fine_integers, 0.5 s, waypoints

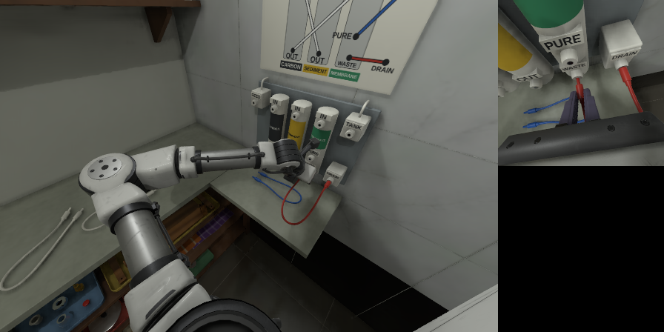R 621 -346 117, 32 -56 -76, -87 -50 1, 12. Base. Head -19 41. Camera 250 -27 554, 72 -24 -66, -32 -95 0
62063,-34556,11651,23080,-13251,8367,1233,0,0,0,-3238,7159

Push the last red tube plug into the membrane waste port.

62746,-35623,11659,23064,-13253,8383,0,2,-5,-2,-3256,7174
